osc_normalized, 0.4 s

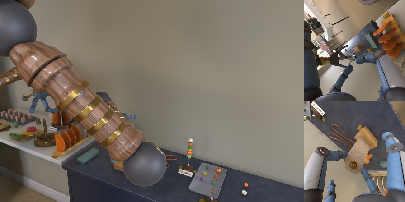R 592 -177 171, 56 3 -83, -9 100 -2, 65, tips 0 -43 175, 117 0 177, 0 42 175, -124 0 174. L 510 172 265, -5 -78 -62, -16 62 -77, 18, tips 0 19 163, 146 0 157, 0 -19 163, -146 0 158. Base. Camera -229 -818 746, 80 49 -35, 53 -85 3

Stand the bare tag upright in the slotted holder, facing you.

[-0.009, -0.006, -0.081, 0.001, -0.015, 0.007, 0.49, 0.000, 0.000, 0.000, 0.000, 0.000, 0.000, 0.000, 0.000, 0.000, 0.000, 0.000, 0.000, 0.000, 0.000, 0.000, 0.000, 0.000, 0.000, 0.82, 0.000, 0.000, 0.000, 0.000, 0.000, 0.000, 0.000, 0.000, 0.000, 0.000, 0.000, 0.000, 0.000, 0.000, 0.000]
